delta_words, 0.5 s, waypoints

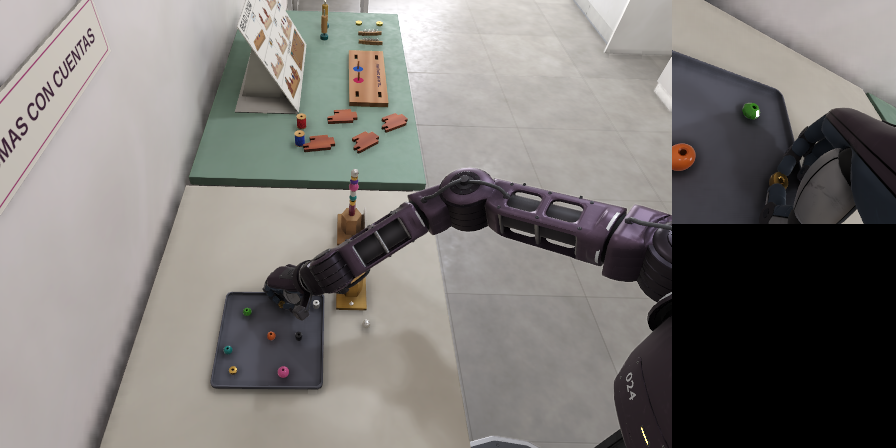R -91 823 516, -8 100 -3, -83 -5 56, 4, tips 15 25 91, 16 47 92, 5 37 59, -8 34 53, -18 33 48. Base. Camera 832, 2 74 67, 100 -3 0

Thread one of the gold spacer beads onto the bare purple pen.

R right 41 up 91 away 12 cw 2 close 4t500502498i501496498m500500496r500500497l500501497
